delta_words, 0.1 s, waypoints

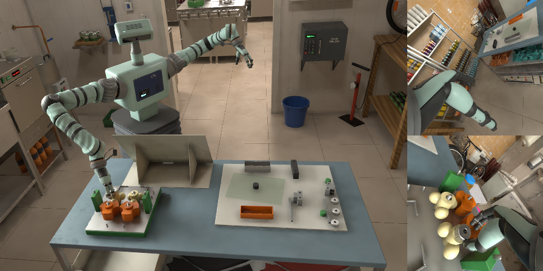R -468 898 1046, 0 100 0, 39 0 -92, 30, tips 12 17 104, 20 61 106, 5 60 105. L 169 673 1815, 0 100 0, -69 0 72, 81, tips 13 10 103, 18 -89 104, 3 -89 105. Base. Camera 1003, -5 53 85, 100 9 0

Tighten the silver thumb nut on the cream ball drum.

R right 26 away 8 tipnear 1 open 1t501501500i500499500m500501500 L right 1 tipaway 0t500500500
